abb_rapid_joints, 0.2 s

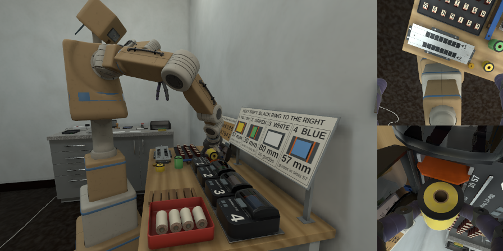R joints 74 63 -117 85 -9 15 -47, 460 -349 85, 44 52 -73, -89 37 -27, 40, tips 0 -29 146, 0 28 146. L joints 132 -12 -108 79 -70 45 -87, 347 -4 363, 0 0 -100, 0 -100 0, 126, tips 0 75 146, 0 -74 147. Torso joints 607. Base. Camera -91 -974 367, 54 83 -16, 84 -55 -1
T_ROB_R: MoveAbsJ [74.4,62.9,-116.8,84.8,-9.5,15.5,-47.0], vmax, fine, tool0;
T_ROB_R: g_MoveTo 39.8;
T_ROB_R: Set_thumb [0.0,-28.7,145.7];
T_ROB_R: Set_index [0.0,27.8,146.4];
T_ROB_L: MoveAbsJ [131.8,-12.4,-108.2,79.4,-69.8,44.7,-86.7], vmax, fine, tool0;
T_ROB_L: g_MoveTo 126.1;
T_ROB_L: Set_thumb [0.0,74.6,146.0];
T_ROB_L: Set_index [0.0,-74.0,146.6];
Set_torso [606.7];
Set_base [0.0,0.0,0.0];

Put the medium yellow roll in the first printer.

T_ROB_R: MoveAbsJ [74.0,61.8,-116.7,83.3,-9.7,16.1,-46.7], vmax, fine, tool0;
T_ROB_R: g_MoveTo 25.0;
T_ROB_R: Set_thumb [0.0,-18.2,142.9];
T_ROB_R: Set_index [0.0,12.3,141.9];
Set_base [0.1,0.2,0.0];
